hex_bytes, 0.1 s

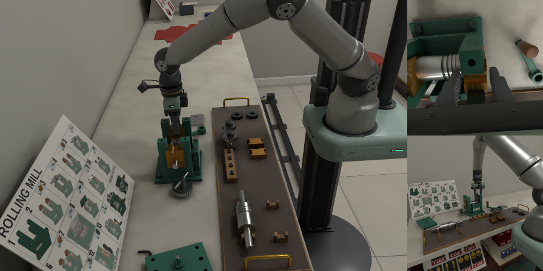R -127 590 933, 0 100 0, -1 0 100, 40. Base. Camera 718, -4 56 83, 100 7 0

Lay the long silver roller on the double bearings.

7F57F875C800800800A29800800800
